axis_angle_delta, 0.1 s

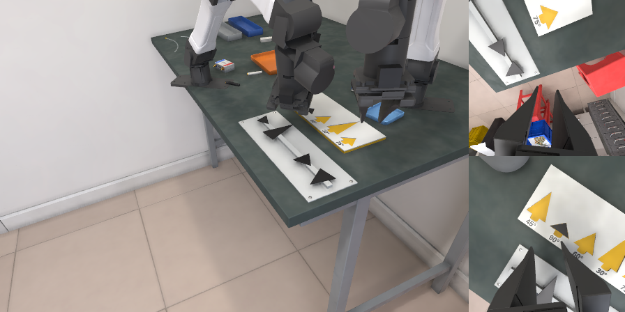R 195 41 52, -35 -3 -93, 1 100 -4, 42. L 369 210 125, 12 5 -99, -20 98 2, 27. Camera 918 199 446, -72 -34 -61, -37 92 -9

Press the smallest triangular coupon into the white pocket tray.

right position: 3.2 -1.6 2.4; rotation: 0.73 -0.68 -0.05 2.4; gripper: 7.5
left position: 0.0 0.0 0.0; gripper: 2.7
